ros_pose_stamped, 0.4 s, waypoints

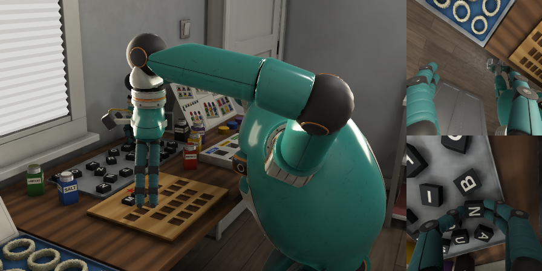R 513 -448 27, 0 0 -100, 66 -76 0, 31, tips 0 -24 145, 12 24 146, -12 24 147. L 372 402 258, 0 0 -100, 0 -100 0, 126, tips 0 75 145, 12 -74 147, -12 -74 147. Base. Camera 293 1153 606, -2 -95 -32, -100 2 2
right_pose: {position: {x: 0.5128, y: -0.4479, z: 0.0275}, orientation: {x: 0.937, y: 0.350, z: 0.000, w: 0.001}}
right_gripper: {position: 0.0313}
right_thumb: {thumb_x: 0.0000, thumb_y: -0.0242, thumb_z: 0.1452}
right_index: {index_x: 0.0115, index_y: 0.0242, index_z: 0.1465}
right_middle: {middle_x: -0.0115, middle_y: 0.0242, middle_z: 0.1465}
left_pose: {position: {x: 0.3718, y: 0.4025, z: 0.2575}, orientation: {x: 1.000, y: 0.000, z: 0.000, w: 0.001}}
left_gripper: {position: 0.1261}
left_thumb: {thumb_x: 0.0000, thumb_y: 0.0751, thumb_z: 0.1454}
left_index: {index_x: 0.0115, index_y: -0.0741, index_z: 0.1465}
left_middle: {middle_x: -0.0115, middle_y: -0.0741, middle_z: 0.1465}
base: {forward: 0.0000, left: 0.0000, turn_left: 0.000}

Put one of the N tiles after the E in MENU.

right_pose: {position: {x: 0.5096, y: -0.4267, z: 0.0630}, orientation: {x: 0.937, y: 0.350, z: 0.002, w: 0.003}}
right_gripper: {position: 0.0168}
right_thumb: {thumb_x: 0.0000, thumb_y: -0.0142, thumb_z: 0.1424}
right_index: {index_x: 0.0115, index_y: 0.0161, index_z: 0.1446}
right_middle: {middle_x: -0.0115, middle_y: 0.0161, middle_z: 0.1446}
left_pose: {position: {x: 0.3718, y: 0.4026, z: 0.2576}, orientation: {x: 1.000, y: 0.000, z: 0.000, w: 0.000}}
base: {forward: 0.0000, left: 0.0001, turn_left: 0.000}
